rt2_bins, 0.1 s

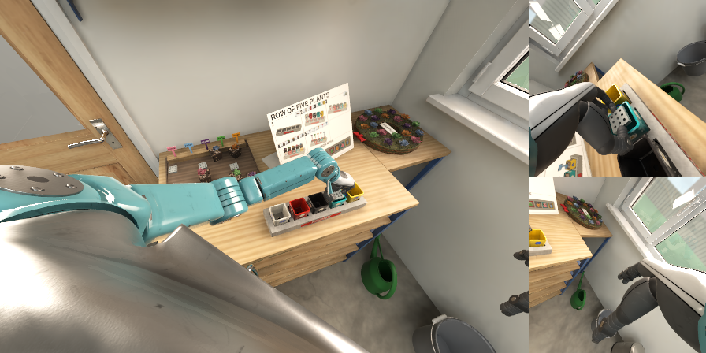R 369 -291 293, 0 0 -100, 95 -31 0, 96, tips 15 -12 123, 21 106 124, 4 106 125. L 547 22 70, 1 1 -100, -78 63 -1, 19, tips 17 -23 107, 17 -69 108, 6 -45 64. Base. Head 32 52. Camera 90 40 656, 53 33 -78, 53 -85 0

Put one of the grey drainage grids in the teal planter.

0 128 128 128 128 128 128 0 128 128 128 128 128 128 128 128 128 128 128 128 128 128 128 201 128 129 128 128 127 128 128 128 128 128 128 128 128 128
